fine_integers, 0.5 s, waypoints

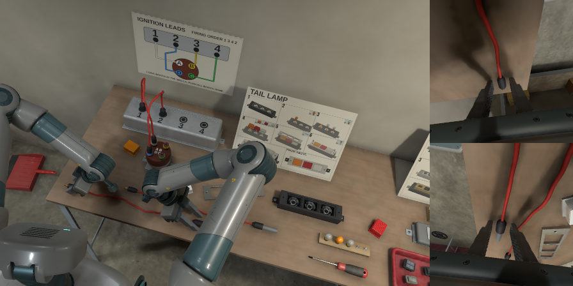R 436 -219 21, 0 -57 -82, 100 0 0, 41. L 440 257 21, 0 58 -82, -100 1 0, 37. Base. Camera -49 -296 1221, 57 7 -82, 25 -96 9
43559,-21923,2087,18732,18696,-5902,4098,44050,25734,2067,-18618,18756,5945,3740,0,0,0

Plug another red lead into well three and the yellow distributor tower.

43528,-21869,1747,18726,18708,-5904,98,43970,25771,1738,-18673,18839,5918,40,-11,-14,2
